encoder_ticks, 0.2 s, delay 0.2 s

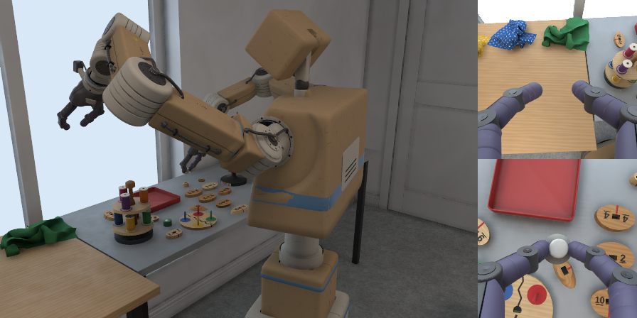R joints 106 28 -121 90 -55 -17 -110, 564 -279 168, 52 -9 -85, -17 -99 0, 14, tips 0 -14 146, 0 17 147. L joints 145 55 -104 105 -74 10 -140, 492 323 479, 68 -19 -71, -26 -96 0, 28, tips 0 22 146, 0 -22 147. Torso joints 484. Base. Camera -338 1110 721, 42 -86 -30, -90 -44 0
3254,2371,667,3068,1426,1849,793,14,0,-14,146,0,17,147,3693,2671,861,3243,1210,2162,454,28,0,22,146,0,-22,147,484,0,0,2048

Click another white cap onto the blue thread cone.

3391,2492,655,3111,1401,1955,673,0,0,-1,140,0,-7,135,3693,2670,860,3242,1210,2162,454,28,0,22,146,0,-22,147,484,0,0,2048
